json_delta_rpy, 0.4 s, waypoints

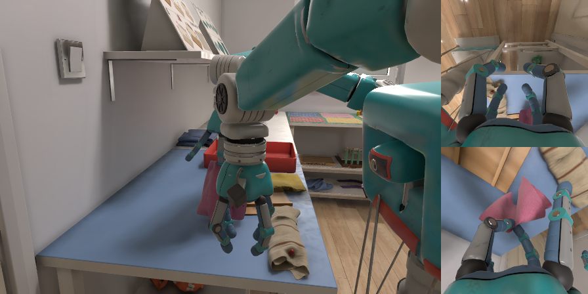R 490 -49 156, 6 1 -100, 5 100 1, 0, tips 0 -7 120, 83 0 119, 0 6 120, -84 0 118. L 424 225 120, -1 1 -100, 74 67 0, 43, tips 0 29 123, 28 0 123, 0 -28 123, -28 0 123. Base. Camera 405 646 371, 12 -96 -24, -99 -13 0

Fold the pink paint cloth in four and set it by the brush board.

{"right": {"position": {"x": 7.2, "y": 30.2, "z": 11.4}, "rotation": {"roll": -0.1, "pitch": -1.6, "yaw": 0.0}, "thumb": {"thumb_x": 0.0, "thumb_y": 15.6, "thumb_z": -10.7}, "index": {"index_x": 2.1, "index_y": 0.0, "index_z": -2.0}, "middle": {"middle_x": 0.0, "middle_y": -22.8, "middle_z": -17.3}, "ring": {"ring_x": -1.2, "ring_y": 0.0, "ring_z": -0.5}}, "left": {"position": {"x": -0.2, "y": 0.2, "z": 0.1}, "grip": 0.35, "thumb": {"thumb_x": 0.0, "thumb_y": 0.5, "thumb_z": 0.2}, "index": {"index_x": 0.0, "index_y": 0.0, "index_z": -0.1}, "middle": {"middle_x": 0.0, "middle_y": -1.1, "middle_z": -0.1}, "ring": {"ring_x": -0.3, "ring_y": 0.0, "ring_z": 0.1}}, "base": {"forward": 0.1, "left": 0.0, "turn_left": 0.0}}
